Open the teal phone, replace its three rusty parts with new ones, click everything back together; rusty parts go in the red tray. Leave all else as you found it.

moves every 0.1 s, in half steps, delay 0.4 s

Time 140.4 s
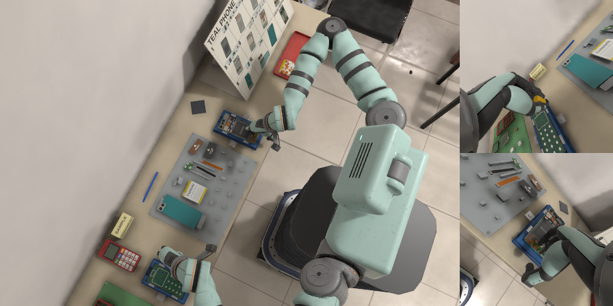C573 R524806354522597490413524543028t513512591i513567592m505536562e574742411 L457781255500600500590500456005t512469605i520451606m506452606e510727178

R517502494
R520500491
R518498492i500496501
R514496496
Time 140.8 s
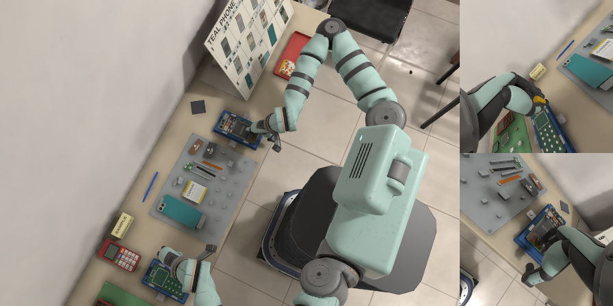C573 R525807353521597490413523543028t513512591i513568591m505536562e574743411 L457781255500600500590500456005t512470605i520452606m506452606e510727178

R512494497i501490500
R510492498i501489500
R510492498i501486499
R508494498499500498500i501485498
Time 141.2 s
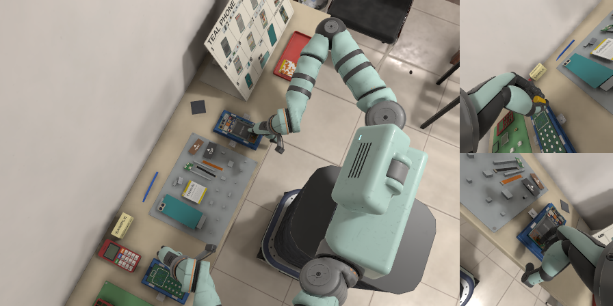C573 R527807352520597490413523543031t513511591i512574591m505536562e574742411 L456782256500600500590500456005t512470605i520452606m506452606e510727178

Ri501483497
Ri501482496
Ri502482495
R512494497i502481494
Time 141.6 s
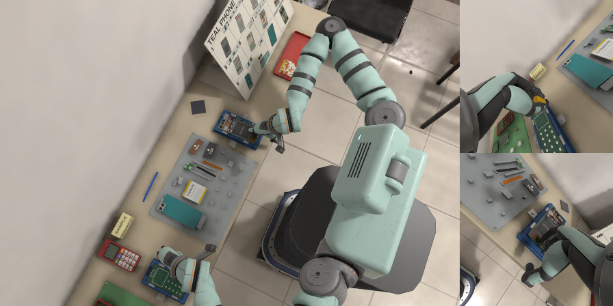C573 R527806352521597490413524543032t513511591i513575593m505536562e574742411 L456782256500600500590500456005t512470605i520452606m506452606e511727178

Ri502480494
R514492496i502479493
Ri503478492 Lt504483493m500505497
Ri503478492
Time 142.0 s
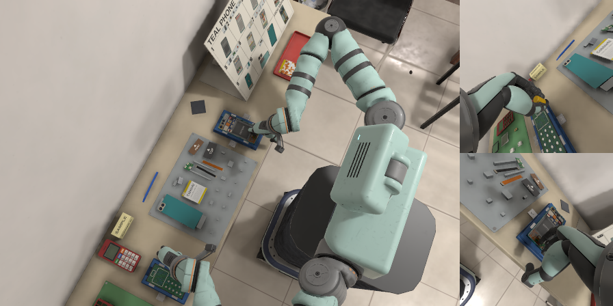C573 R527806352522597489413524542031t513511591i512574593m505536562e574741411 L456782256500600500590500456005t512470605i520452606m506452606e511727178

Ri500500501
Ri498511505
R496500502i498513505
hold
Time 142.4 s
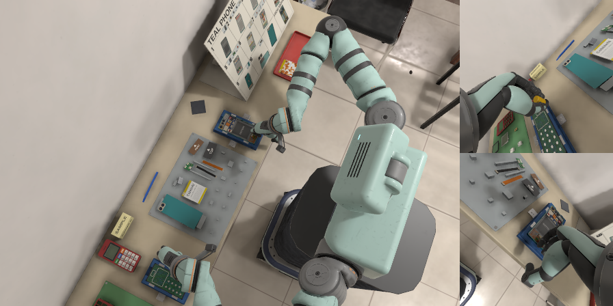C573 R528805352522597489413524542022t513511591i515556587m505536562e574741411 L457781255500600500590500456005t512470604i520452606m506452605e511727178

R500496500
R495494504
R486492509
R483492510
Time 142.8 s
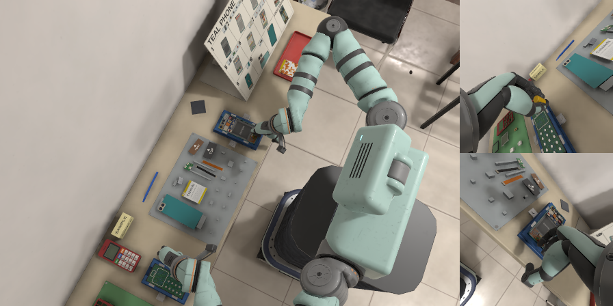C573 R528805352522597489413524542026t513511591i514565591m505536562e574741411 L456782256500600500590500456005t512470604i520452606m506452605e510727179

R485492507
R493494503
hold
R503496501
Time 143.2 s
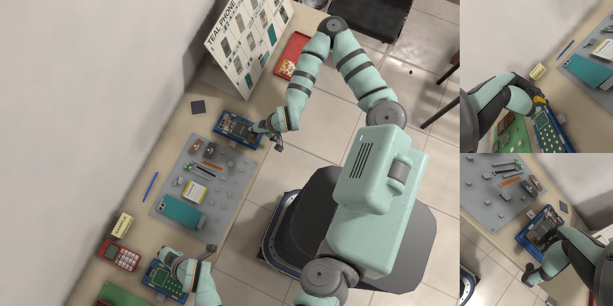C573 R526805353522597489413524543027t513511591i513567591m505536562e574741411 L457781255500600500590500456005t512470604i520452606m506452605e510727178

hold
Rt500503500i500497500
R500498500499490503500t501509500i501492501
R500498500497480503500t501512500i501488501
